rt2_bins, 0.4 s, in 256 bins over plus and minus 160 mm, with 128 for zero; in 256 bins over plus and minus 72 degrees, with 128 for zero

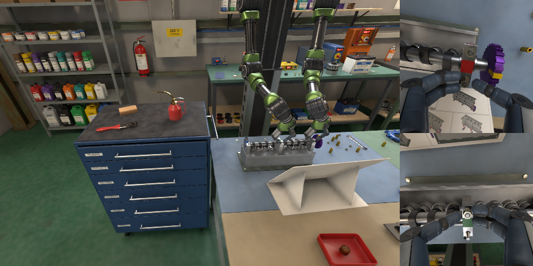R 535 -81 155, 0 0 -100, 7 -100 0, 17, tips 0 -17 129, 12 16 130, -12 16 131. L 536 105 155, 1 -1 -100, -6 100 -1, 17, tips 0 17 129, 12 -17 130, -12 -16 130. Base. Camera 1370 -577 802, -83 4 -56, 6 100 -2

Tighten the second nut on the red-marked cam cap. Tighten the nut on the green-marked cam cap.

0 127 127 127 128 128 217 255 128 132 128 128 124 129 128 123 128 127 127 127 128 128 217 239 128 123 128 128 131 128 128 132 128 128 128 128
